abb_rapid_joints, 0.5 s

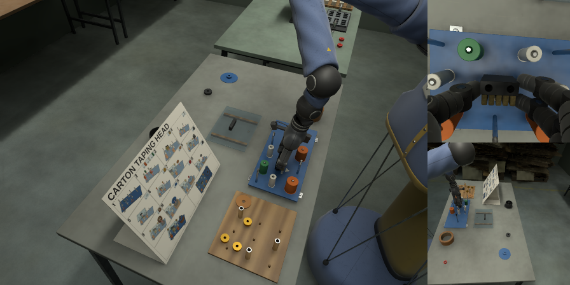R joints 114 10 -117 126 -66 2 -50, 565 28 76, 13 -8 -99, -32 -95 4, 44, tips 0 -34 176, 15 34 178, -15 31 178. Torso joints 647. Base. Camera 760 756 903, 5 -69 -73, -100 -8 0
MoveAbsJ [114.1,10.5,-116.5,126.0,-66.3,1.8,-50.1], vmax, fine, tool0;
g_MoveTo 43.6;
Set_thumb [0.0,-33.6,176.2];
Set_index [15.2,33.7,177.7];
Set_middle [-15.2,31.3,177.9];
Set_torso [646.7];
Set_base [0.0,0.0,0.0];

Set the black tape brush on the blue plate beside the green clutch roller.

MoveAbsJ [113.2,10.2,-117.0,125.9,-66.2,0.6,-50.0], vmax, fine, tool0;
g_MoveTo 28.8;
Set_thumb [0.0,-26.2,174.3];
Set_index [15.2,28.1,176.2];
Set_middle [-15.2,25.8,176.4];
Set_base [0.0,-0.1,0.0];
